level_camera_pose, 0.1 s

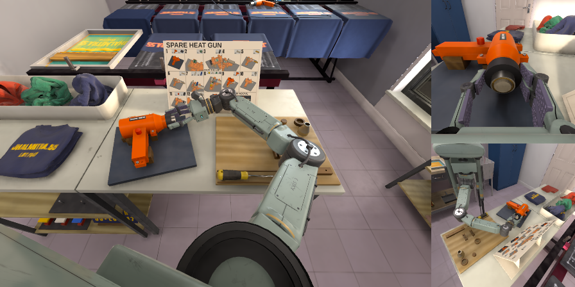R -179 465 515, -94 23 -26, -26 0 96, 60. Base. Head 20 50. Camera 532, 0 77 64, 100 0 0
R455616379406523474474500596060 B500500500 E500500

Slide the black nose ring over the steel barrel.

R454616378406522474474500596053 B500500499
